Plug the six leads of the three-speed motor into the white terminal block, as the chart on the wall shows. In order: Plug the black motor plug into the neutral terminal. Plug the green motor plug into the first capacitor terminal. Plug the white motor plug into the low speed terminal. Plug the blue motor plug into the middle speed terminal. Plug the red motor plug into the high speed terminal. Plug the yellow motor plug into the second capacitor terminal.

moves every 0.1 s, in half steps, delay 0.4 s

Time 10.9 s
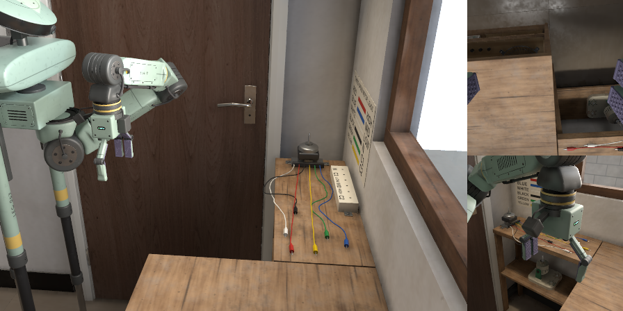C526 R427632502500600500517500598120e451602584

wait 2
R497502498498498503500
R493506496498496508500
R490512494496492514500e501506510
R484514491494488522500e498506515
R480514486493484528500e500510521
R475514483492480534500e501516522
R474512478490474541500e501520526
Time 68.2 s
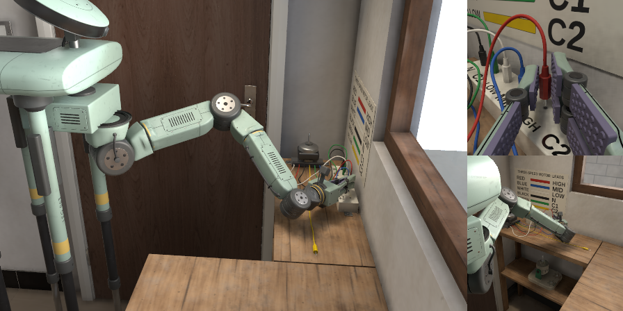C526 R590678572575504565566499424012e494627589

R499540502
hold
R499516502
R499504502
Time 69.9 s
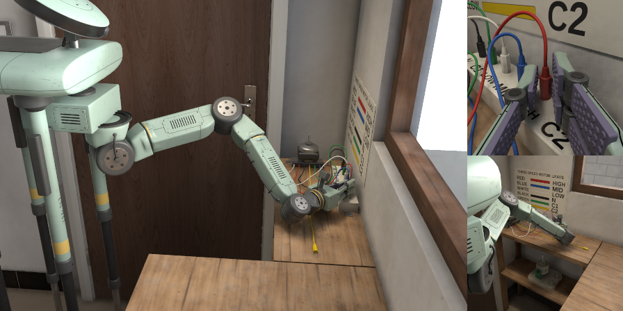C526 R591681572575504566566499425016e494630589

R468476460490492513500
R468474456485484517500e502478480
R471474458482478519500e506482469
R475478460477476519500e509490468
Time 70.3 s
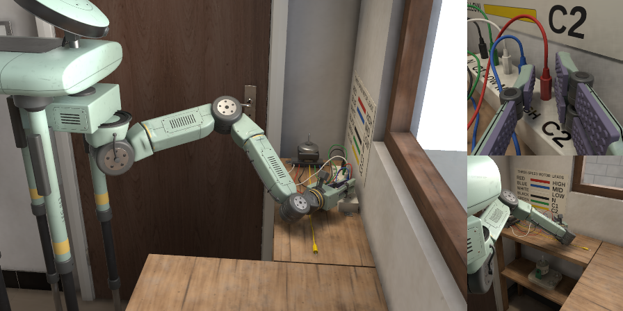C526 R589680571575504566566499425020e494629589

R477484464476476521500e510500471
R479486465475476520500e511502469
R481488468476476518500
R481486466474474517500
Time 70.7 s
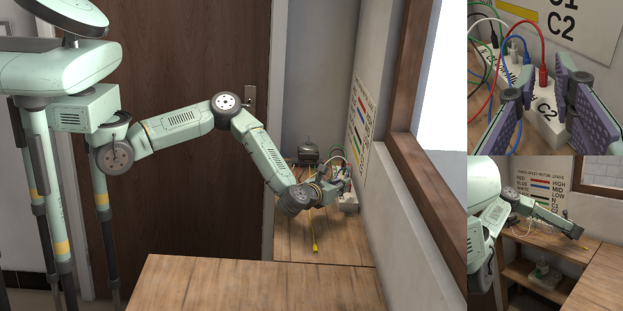C526 R583675562568518571573499431020e494625585

R481490468475476515500e508498466
R481490466473478514500e505484464
R481490466473478514500e503484467
R478490462471478513500e502486469
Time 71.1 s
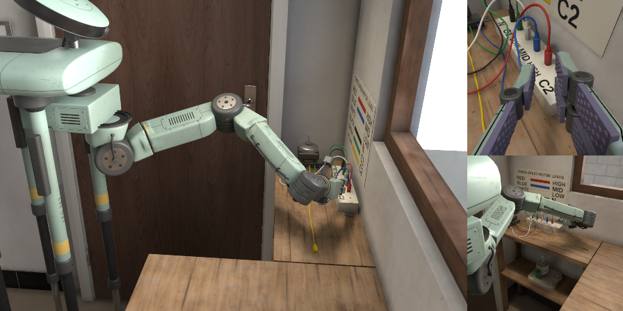C526 R579672555551540576583499445020e496625579

R479494457469480514500e502490473
R478494455467482513500e499486478
R477494452466484510500
R475496451464486509500
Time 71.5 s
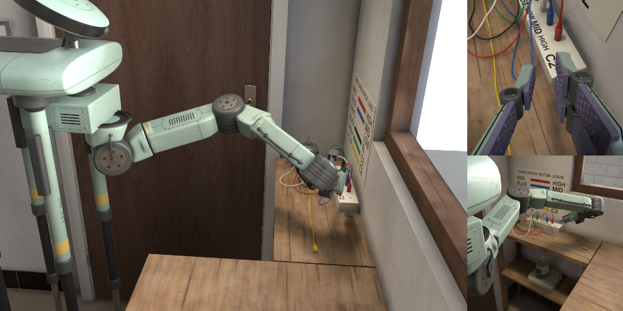C526 R575670548533559574591500459020e498623573

R477500452464488509500e498494499
R478504455464488509500e495488504
R478506455464488509500
R478510455463488508500
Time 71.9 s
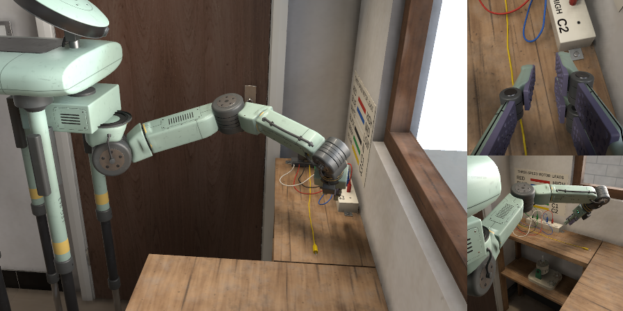C526 R570668539518577562596500472020e498621568

R478516455464488507500
R476520454462490506500
R475524451462490506500
R477534452462490506500e500534535
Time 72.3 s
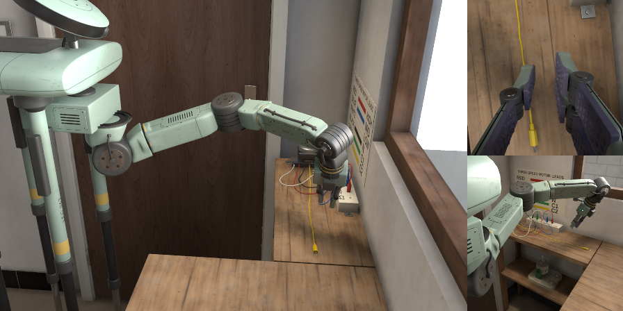C526 R565669529508591541598500480020e498620568

R479546453465492505500
R482552464472496504500
R488552477482498503500
R494540487490500501500
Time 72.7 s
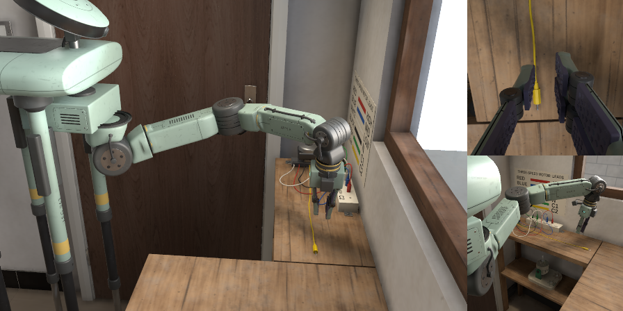C526 R560673519502599516599500488020e498626574

R498520496496500500500
hold
hold
hold
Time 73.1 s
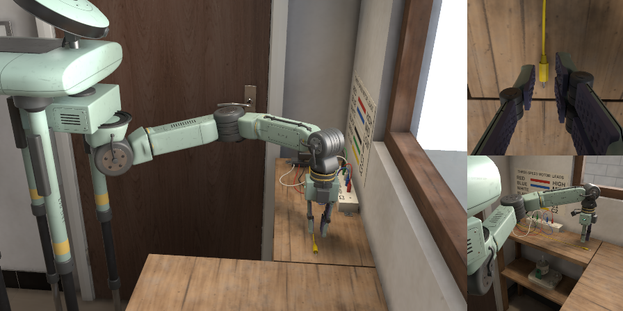C526 R557682511499600497600501492020e498634580

R500520500
R498540499e499512506
R497544501e499512506
R500528500e502512501
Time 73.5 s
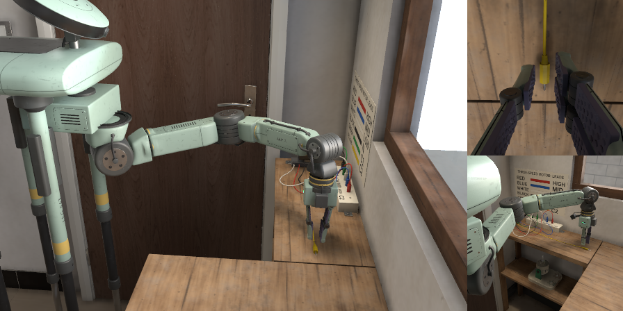C526 R557685511499600495600500492020e498636581

R500512500
hold
hold
hold
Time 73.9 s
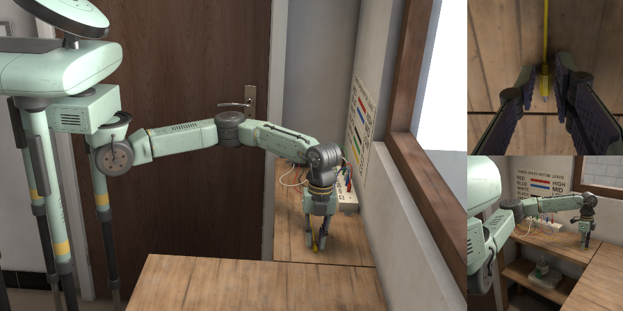C526 R556692511499600495600500492020e498638582

R500500500500500500480
hold
hold
hold
hold
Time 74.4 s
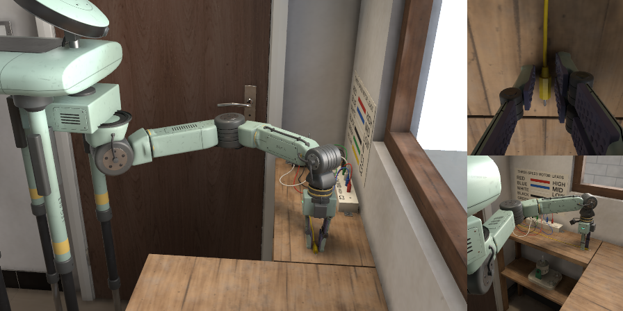C526 R556693511499600495600500492020e498639582

hold
R500496500
R502476504505500499500
R506454510513500498500
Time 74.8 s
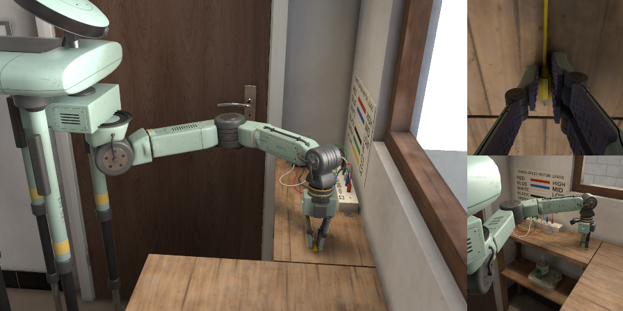C526 R556693511499600495600500492012e498639582

R514442520525500496500
R522442529534498497500
R526448536539496493500e504446445
R526458536540494491500e501452447
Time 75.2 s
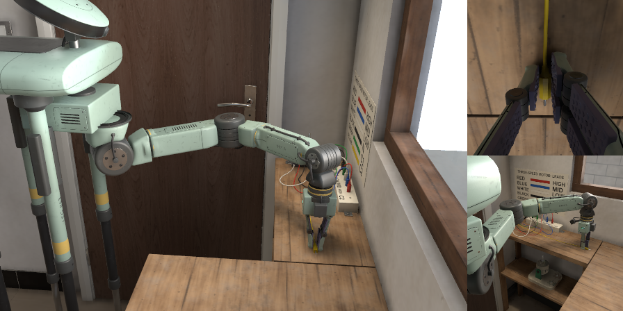C526 R557691511500600496600500492012e498638582

R525468537541494489500e499460451
R526474536539496488500
R525478537539498485500
R525480537537498484500
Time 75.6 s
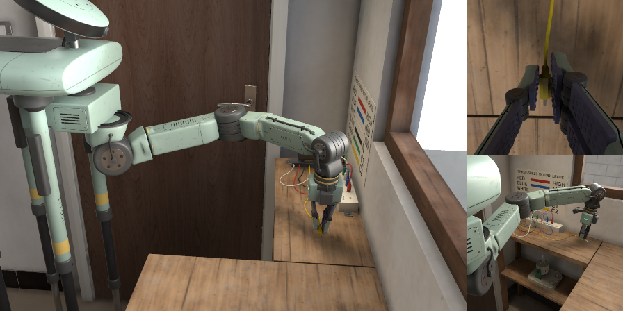C526 R560680516502599516600499493012e499629573

R528480539538498483500
R530482540537500480500
R529484545535502479500
R532484549534506478500
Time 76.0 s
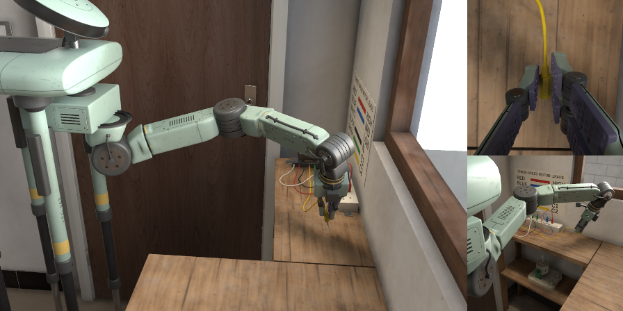C526 R565674524509590543600493495012e499623564

R533486551533510480500e496486507
R534488550533514482500e494484510
R534490550532518484500e494486518
R530494548530522488500e493486524
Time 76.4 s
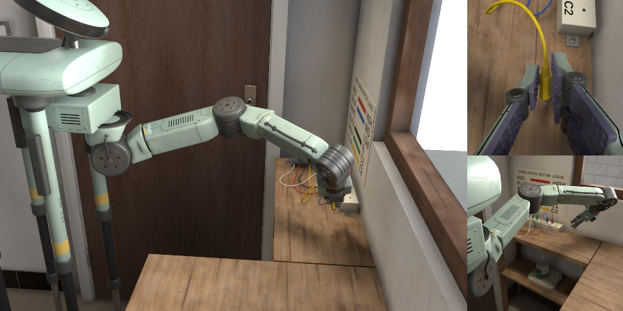C526 R571670532519574564598481492012e499621560

R528500547530524492500
R528500544532526493500
R527504541531526495500
R525506540530528497500e495500536
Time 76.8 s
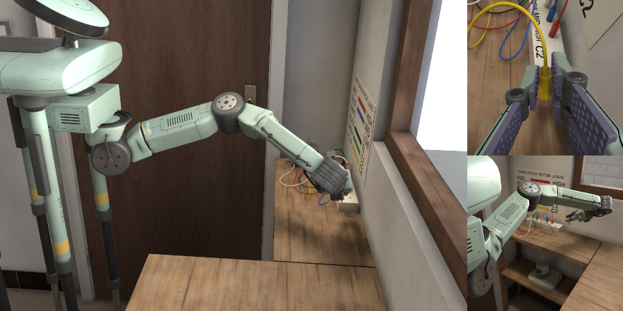C526 R578667543534554577593472478012e498618562

R524510539529526498500e496512542
R519516534530526501500e499522546
R518524529531526499500e498526543
R515528525531526499500e498526538
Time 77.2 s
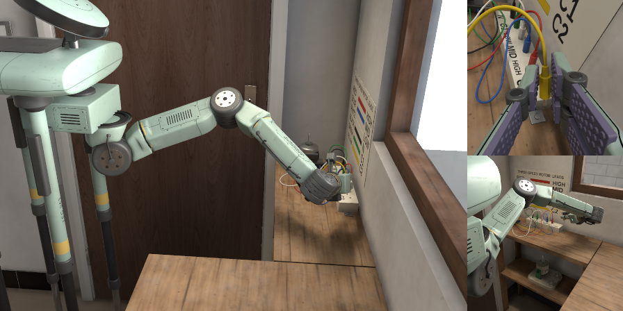C526 R583667552551534579586475456012e496616568

R511532518531524499500e499530534
R506532510528522500500e500524523
R503522502516514500500e500514512
hold
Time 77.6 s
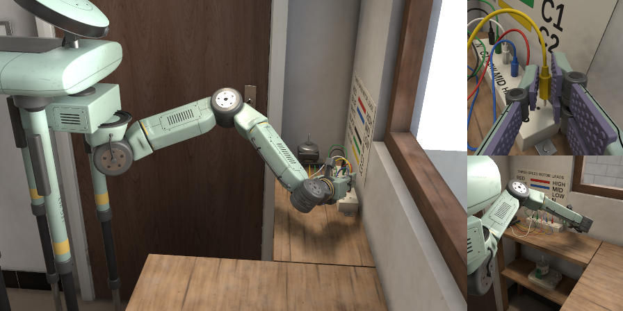C526 R588670559565518574576486436012e496619576

hold
hold
hold
R500504500501500498500
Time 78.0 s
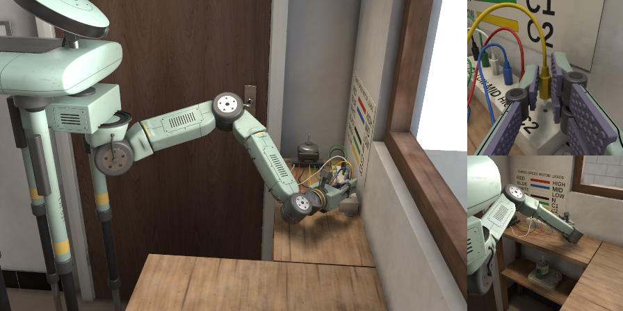C526 R589676562575505565566499424012e496624581

R502510501
R502514501503500499500
R502514501
R500520500
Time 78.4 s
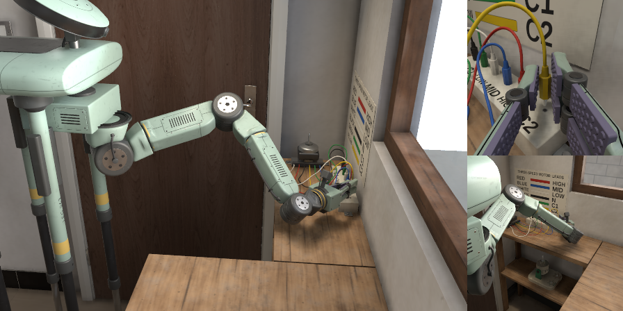C526 R589676562576505565565499424012e496624581

R500528500
R500538500
R500536500
R499534502
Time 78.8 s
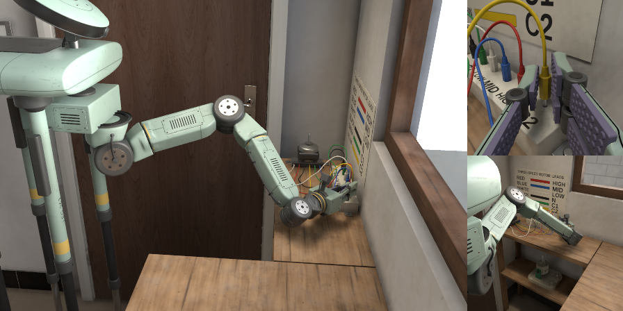C526 R590679562576503565566500424012e496626581

hold
R499518502
R499504502
R499498502
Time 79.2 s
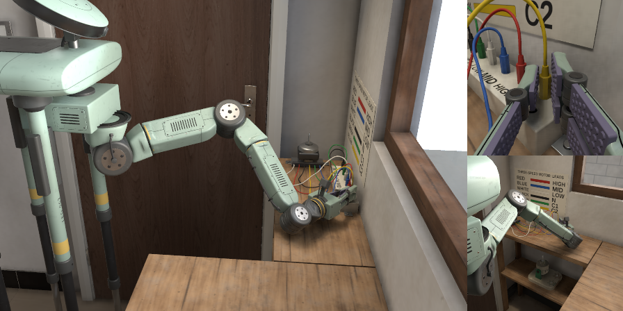C526 R590682562576501566566499424012e497630580

R499492502498500503500
hold
hold
R500492500500500500514
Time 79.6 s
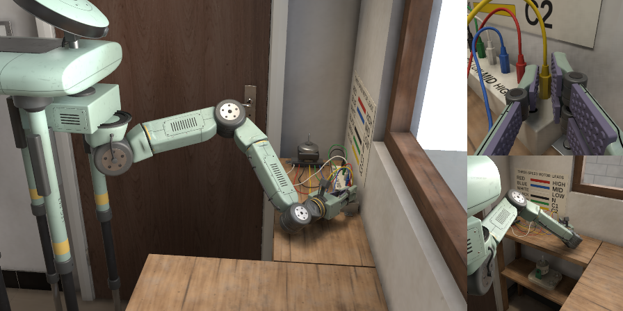C526 R590682562576503565565499424012e497629580

hold
hold
hold
hold
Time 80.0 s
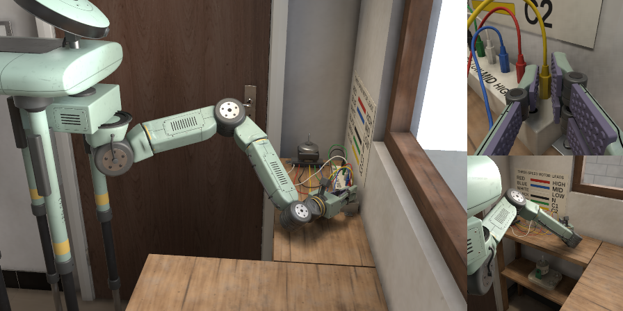C526 R590682562576504565565499424012e497628581

hold
R498500499
R489496491
R478490482
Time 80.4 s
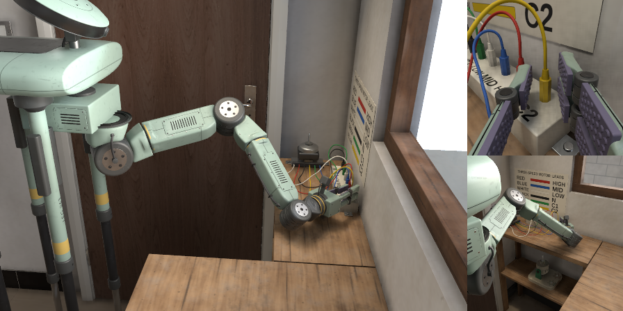C526 R590681562576504565565499424026e497628581

R468480472
R460472465e496472491
R451458457500506500500e490456494
R445444452502512501500e482446508
R445434452501520503500e476458533
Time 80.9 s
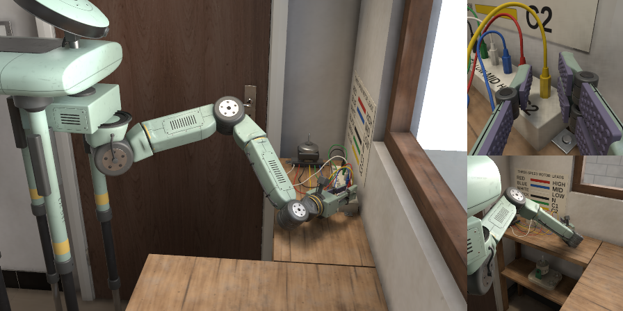C526 R587680560576504565565499424026e496627581

R452434458499524502500e473472551
R462442466500526500500e472484556
R471452474500522500500e476494549
R485472486500514500500e485502533
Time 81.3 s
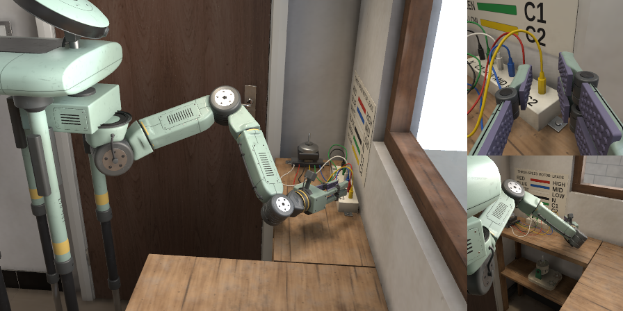C526 R576670550580504560560500420026e494619581

Re495502513
hold
hold
hold
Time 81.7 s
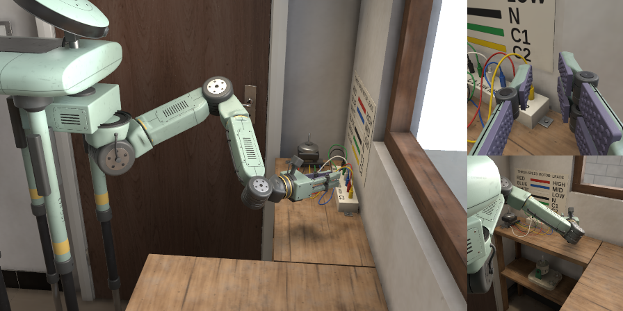C526 R569659544589505546546500411026e489615591

hold
hold
hold
hold
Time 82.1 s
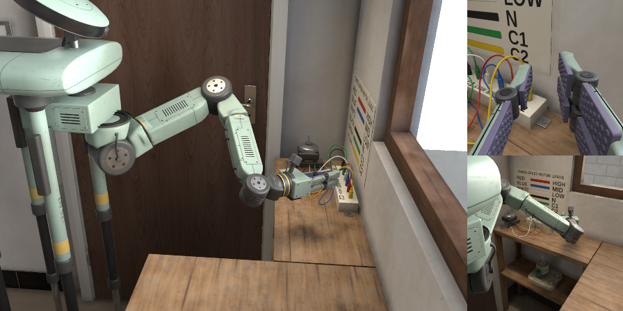C526 R569659543589505545545500411026e488615593

hold
hold
hold
hold
